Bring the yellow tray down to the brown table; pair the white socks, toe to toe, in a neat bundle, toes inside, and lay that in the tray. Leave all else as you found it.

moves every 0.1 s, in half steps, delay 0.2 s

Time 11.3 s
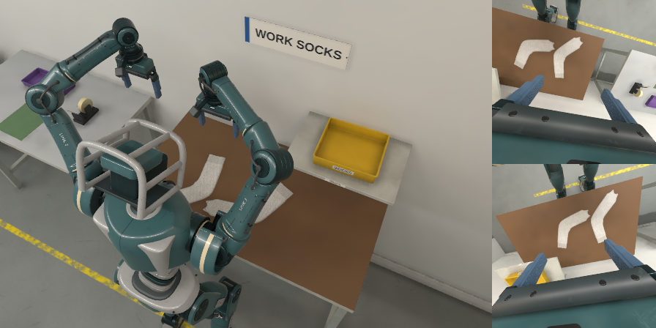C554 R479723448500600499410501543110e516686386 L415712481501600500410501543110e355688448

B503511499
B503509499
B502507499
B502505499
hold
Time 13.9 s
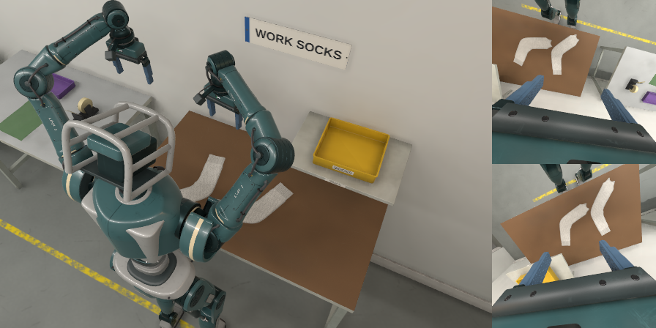C554 R487721453500600499420501559088e518680387 L410702487501600500410501544110e350678454

R600552503500538500500e550540483
R602554504501538498500e543536482
R599552505501538498500e544544488
R598550503500538500500e543546490
R599552502500538500500e536542489
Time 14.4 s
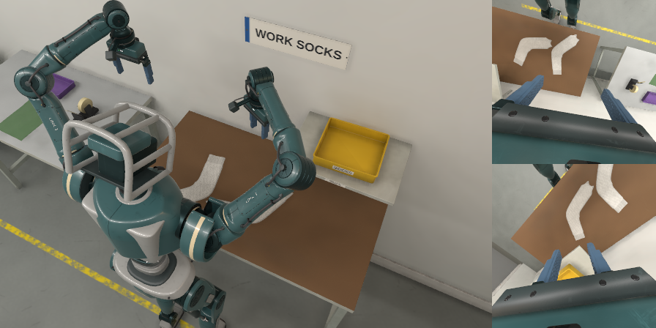C554 R513735454500600499445500583050e532690382 L410702487501600500410501544110e350678454

R600552503501538498500e535546494
R600552503501538498500e532546497
R600552503500538500500e530546500
R600552503500538500500e525544504
R598552503500538500500
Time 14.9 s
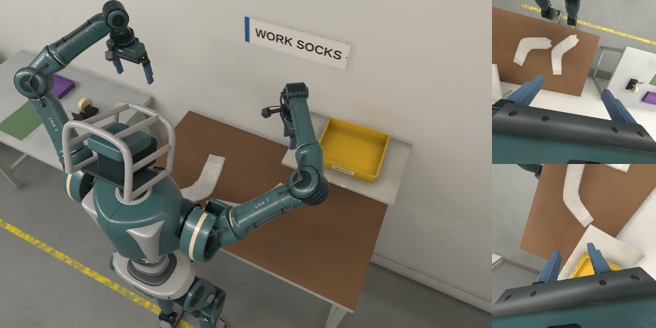C554 R539748454500600500476500597050e541702380 L410702487501600500410501544110e350678454

R599552505501538498500e517540510
R600552503501540498500e517542518
R600554503500540500500
R598552503500538500500
R598552503501536498500
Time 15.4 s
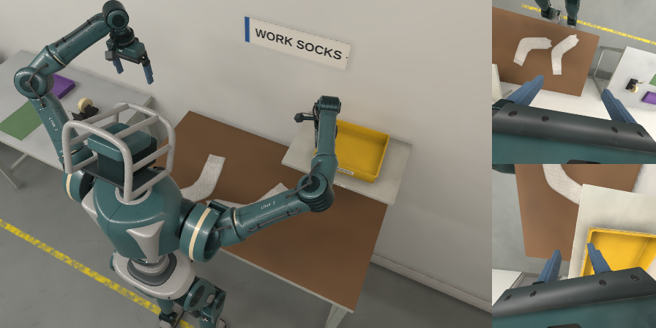C554 R565762455500600500511500599050e547713383 L410702487501600500410501544110e350678454

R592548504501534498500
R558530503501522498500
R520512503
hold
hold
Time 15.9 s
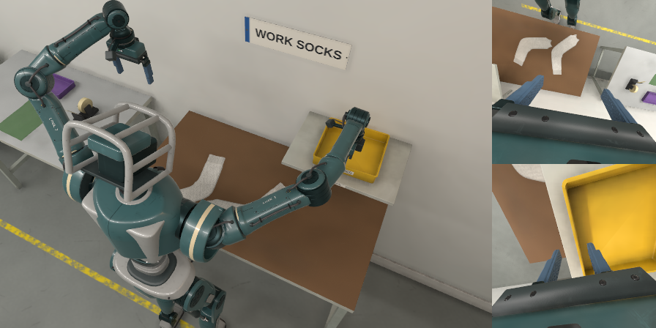C554 R588774455499600500541501591050e547721392 L410702487501600500410501544110e350678454

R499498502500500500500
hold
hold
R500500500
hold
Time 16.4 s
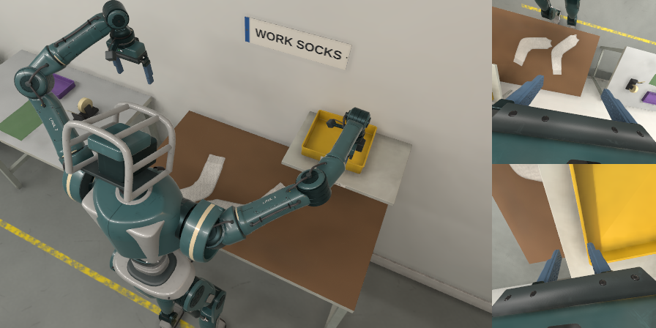C554 R588774456500600500541500591050e547721392 L410702487501600500410501544110e350678454

R498500503
R477500528
R449500557
R432500574
R433500572
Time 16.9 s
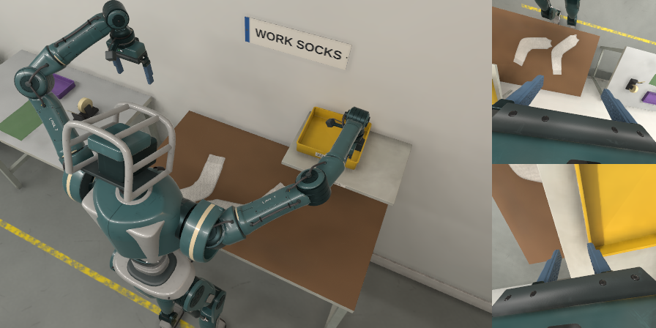C554 R587774457500600500541500591050e547721394 L410702487501600500410501544110e350678454

R458500546
R484502518
hold
hold
R500520503
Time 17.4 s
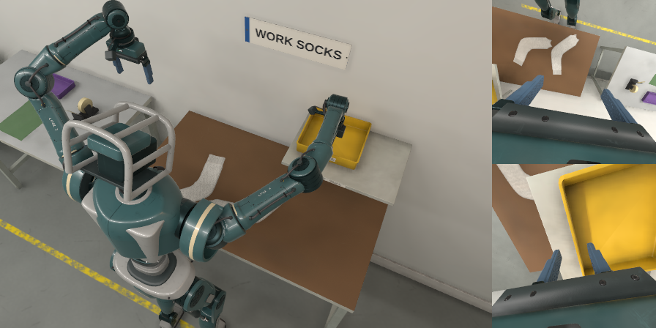C554 R574774471500600500541500591050e543721403 L410702487501600500410501544110e350678454

R499542504
R499554504e504514505
R499552504
R498550506
R499550504
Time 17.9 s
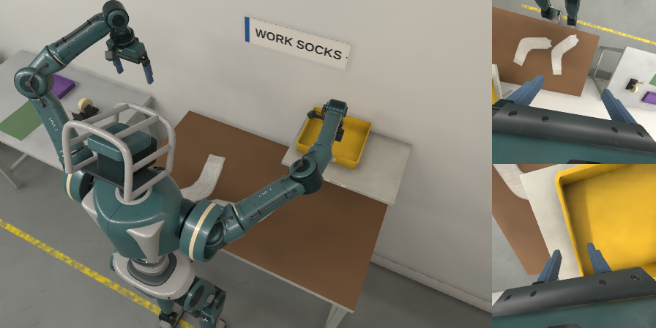C554 R574782472500600500541500591050e543723403 L410702487501600500410501544110e350678454

R500532503
R499512502
hold
R500498500500500500460
R500498500500500500460
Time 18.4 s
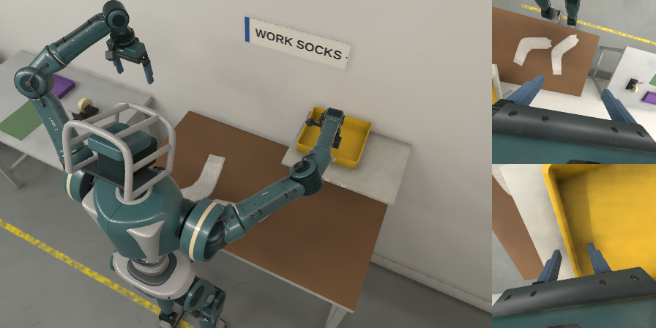C554 R574791473500600500541500591050e544727404 L410702487501600500410501544110e350678454

R500500500500500500460
R500500500500500500464
hold
hold
hold
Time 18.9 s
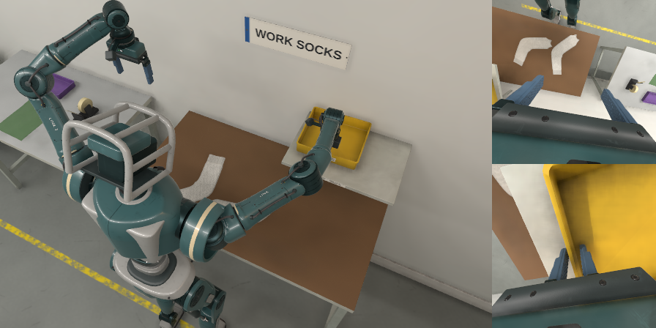C554 R574791473500600500541500591018e544727404 L410702487501600500410501544110e350678454

hold
hold
hold
R496476485
R490454463
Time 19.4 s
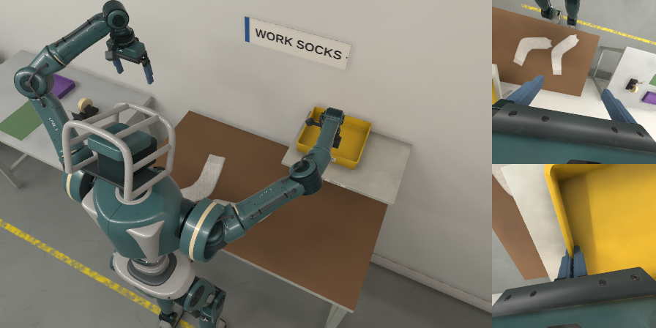C554 R574791473500600500541500591002e544727405 L410702487501600500410501544110e350678454

R486458429501502498500e533476410
R478480403
R475494394502502501500
R473498392
R472500391e516530382
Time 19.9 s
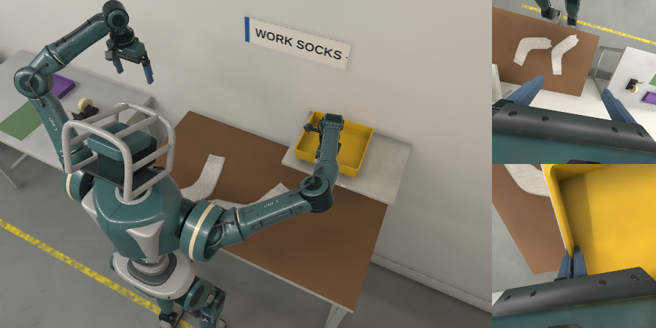C554 R570784457501600500541500591002e549723388 L410702487501600500410501544110e350678454

R473500392500502500500e508542383
R475500391
R475502391
R475502391500502500500
R475502391
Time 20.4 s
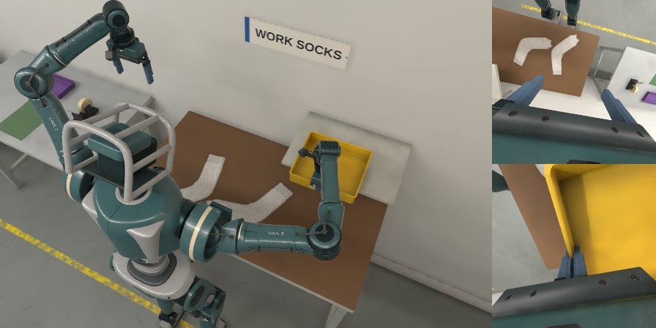C554 R563785429500600500542500591002e552731357 L410702487501600500410501544110e350678454

R475502391497502500500
R475504391497502500500
R475520396
R477542408e440552420
R487572438e447518430
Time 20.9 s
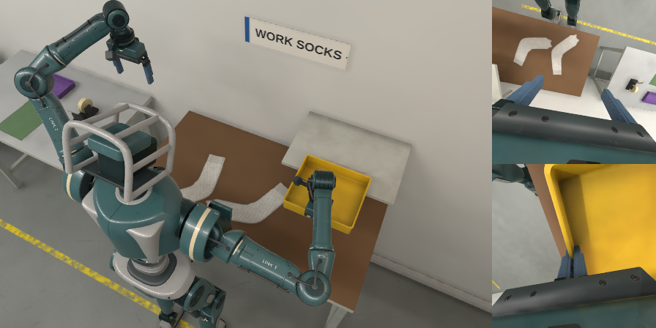C554 R556785401500600500544500590002e545749331 L410702487501600500410501544110e350678454

R496594469
R500606490
R501610498
R502610501e502496501
R500608503e512488511
